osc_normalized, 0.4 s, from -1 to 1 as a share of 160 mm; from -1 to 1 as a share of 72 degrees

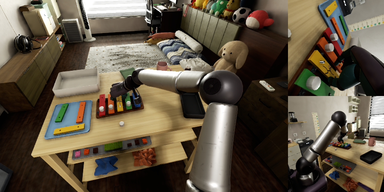R 621 266 67, 46 7 -89, -16 99 0, 20, tips 15 22 125, 16 72 126, 6 44 74, -10 41 67, -21 39 60. Camera 26 150 612, 75 -4 -67, -5 -100 0

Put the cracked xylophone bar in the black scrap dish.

[-0.002, -0.001, -0.079, 0.000, 0.000, 0.000, 0.58, 0.000, 0.000, 0.000, 0.000, 0.000, 0.000, 0.000, 0.000, 0.000, 0.000, 0.000, 0.000, 0.000, 0.000, 0.000]
